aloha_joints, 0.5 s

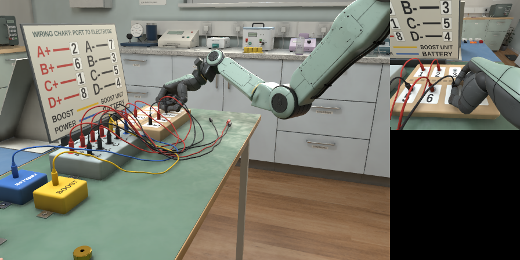R joints 34 33 78 40 -80 -3, 723 -214 770, 15 55 -82, 97 -25 1, 0, tips 23 43 128, 24 68 131, 8 54 76, -14 52 67. Torso joints 463. Base. Camera 236 881 1084, 31 -90 -30, -94 -33 1
[0.590, 0.568, 1.362, 0.697, -1.401, -0.054, 0.00, 0.023, 0.043, 0.128, 0.024, 0.068, 0.131, 0.008, 0.054, 0.076, -0.014, 0.052, 0.067, 0.463, 0.000, 0.000, 0.000]

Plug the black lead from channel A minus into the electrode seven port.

[0.586, 0.565, 1.358, 0.685, -1.394, -0.059, 0.00, 0.025, 0.060, 0.120, 0.028, 0.054, 0.122, 0.008, 0.054, 0.076, -0.014, 0.052, 0.067, 0.462, 0.000, 0.000, -0.001]
